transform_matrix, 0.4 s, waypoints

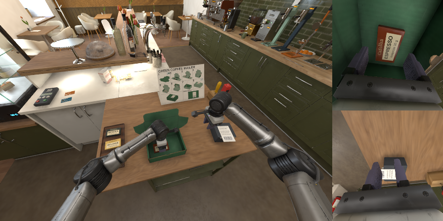R 572 -270 1104, 0 0 -100, 99 16 0, 30. L 542 4 962, 0 0 -100, -99 -16 0, 78. Base. Head -4 49. Camera 238 -6 1618, 66 -5 -75, -7 -100 0
right matrix: -0.165 0.986 -0.002 0.572 0.986 0.165 0.005 -0.270 0.005 -0.001 -1.000 1.104; gripper: 0.030
left matrix: 0.160 -0.987 0.005 0.542 -0.987 -0.160 -0.001 0.004 0.001 -0.005 -1.000 0.962; gripper: 0.078
base: 0.000 0.000 0.000
head: -0.074 0.848

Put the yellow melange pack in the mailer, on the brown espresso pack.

right matrix: -0.165 0.986 -0.002 0.572 0.986 0.165 0.004 -0.270 0.005 -0.001 -1.000 1.104
left matrix: 0.160 -0.987 -0.001 0.533 -0.987 -0.160 0.000 0.051 0.000 0.001 -1.000 1.023; gripper: 0.082
